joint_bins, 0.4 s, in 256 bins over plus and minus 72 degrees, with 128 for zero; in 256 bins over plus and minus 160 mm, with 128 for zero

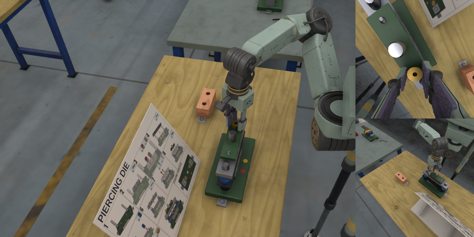R joints 76 113 -59 131 -53 96 5, 517 1 179, 0 0 -100, 86 -51 0, 28. Torso joints 591. Base. Camera 392 777 1048, 27 -63 -73, -95 -30 -8

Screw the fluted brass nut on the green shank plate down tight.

127 128 128 128 128 129 208 1 127 128 128 128
